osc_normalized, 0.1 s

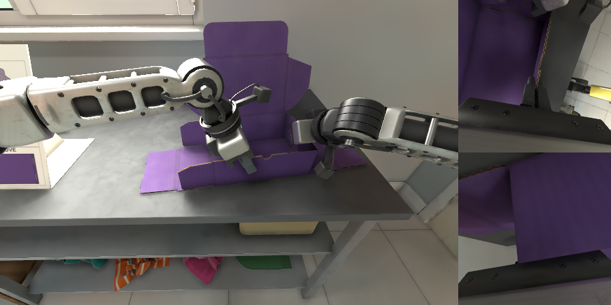R 521 -258 50, 75 1 -66, -1 100 0, 3. L 426 -106 55, 2 -43 -90, -100 -1 -2, 3. Base. Head -9 40. Camera 124 -13 354, 76 -12 -64, -16 -99 0

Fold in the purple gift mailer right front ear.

[-0.009, 0.002, -0.045, -0.007, 0.142, 0.000, 0.92, 0.000, 0.000, 0.000, 0.000, 0.000, 0.000, 1.00, 0.000, 0.000, 0.000, 0.000, 0.000]
